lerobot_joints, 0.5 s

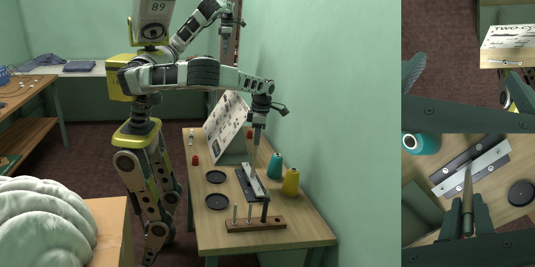R joints 106 29 -117 89 -74 72 58, 489 -143 208, 0 0 -100, -8 -100 0, 15. L joints 137 -12 99 98 -136 -86 -81, 312 463 436, 0 0 -100, 0 -100 0, 110. Torso joints 460. Base. Camera 412 -1095 689, -13 89 -44, 99 16 2
{"right_j1.pos": 106.4, "right_j2.pos": 29.3, "right_j3.pos": -117.2, "right_j4.pos": 88.6, "right_j5.pos": -74.5, "right_j6.pos": 72.1, "right_j7.pos": 57.8, "right_grip.pos": 14, "left_j1.pos": 137.4, "left_j2.pos": -11.9, "left_j3.pos": 99.5, "left_j4.pos": 98.0, "left_j5.pos": -136.1, "left_j6.pos": -86.4, "left_j7.pos": -80.6, "left_grip.pos": 100, "t1.pos": 459.8, "forward.pos": 0.0, "left.pos": 0.0, "turn_left.pos": 0.0}

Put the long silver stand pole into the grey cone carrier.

{"right_j1.pos": 109.7, "right_j2.pos": 27.4, "right_j3.pos": -122.9, "right_j4.pos": 88.6, "right_j5.pos": -70.6, "right_j6.pos": 68.1, "right_j7.pos": 118.7, "right_grip.pos": 0, "left_j1.pos": 137.3, "left_j2.pos": -11.8, "left_j3.pos": 99.5, "left_j4.pos": 98.0, "left_j5.pos": -136.0, "left_j6.pos": -86.3, "left_j7.pos": -80.5, "left_grip.pos": 100, "t1.pos": 460.1, "forward.pos": 0.0, "left.pos": 0.0, "turn_left.pos": 0.0}
